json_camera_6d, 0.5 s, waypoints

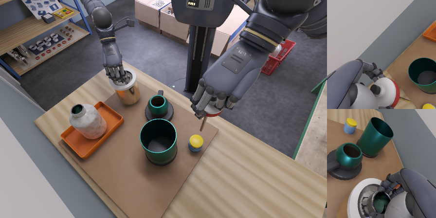R -183 -156 721, 6 53 84, 22 82 -53, 42, tips 15 17 124, 21 73 125, 3 75 126, -12 69 122, -28 71 110. L 106 -17 363, 6 54 84, 77 -56 30, 54, tips 15 -12 124, 24 -81 125, 6 -81 126, -10 -43 56, -22 -41 51. Base. Camera 701, -6 -54 -84
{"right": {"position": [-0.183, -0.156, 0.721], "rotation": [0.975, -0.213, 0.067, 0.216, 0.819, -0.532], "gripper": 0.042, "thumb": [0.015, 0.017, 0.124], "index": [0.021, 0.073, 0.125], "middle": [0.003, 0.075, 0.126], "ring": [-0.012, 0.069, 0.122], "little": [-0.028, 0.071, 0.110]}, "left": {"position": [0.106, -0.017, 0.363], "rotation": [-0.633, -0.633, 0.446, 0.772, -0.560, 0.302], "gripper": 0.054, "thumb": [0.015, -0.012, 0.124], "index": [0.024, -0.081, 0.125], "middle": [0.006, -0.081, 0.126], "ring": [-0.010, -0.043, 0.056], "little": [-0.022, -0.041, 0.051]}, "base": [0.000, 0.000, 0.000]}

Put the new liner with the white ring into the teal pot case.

{"right": {"position": [-0.180, -0.190, 0.641], "rotation": [0.975, -0.213, 0.068, 0.216, 0.818, -0.534], "gripper": 0.027, "thumb": [0.017, 0.045, 0.117], "index": [0.020, 0.056, 0.121], "middle": [0.004, 0.063, 0.122], "ring": [-0.013, 0.063, 0.121], "little": [-0.028, 0.067, 0.110]}, "left": {"position": [0.106, -0.017, 0.363], "rotation": [-0.632, -0.634, 0.446, 0.773, -0.559, 0.300], "gripper": 0.039, "thumb": [0.019, -0.062, 0.107], "index": [0.021, -0.054, 0.120], "middle": [0.006, -0.055, 0.118], "ring": [-0.010, -0.043, 0.056], "little": [-0.021, -0.042, 0.052]}, "base": [0.000, 0.000, 0.000]}
